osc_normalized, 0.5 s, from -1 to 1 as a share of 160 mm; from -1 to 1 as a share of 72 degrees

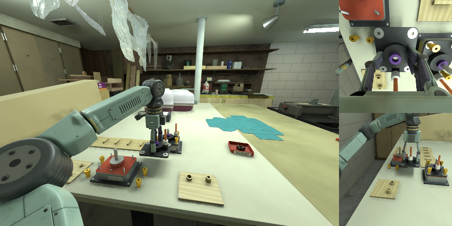R 687 -146 98, 0 0 -100, 86 -50 0, 61. Base. Camera 243 -35 376, 89 -36 -28, -37 -93 0

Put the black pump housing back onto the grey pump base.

[0.009, 0.432, 0.256, 0.000, 0.000, 0.000, 0.12, 0.000, 0.000, 0.000]
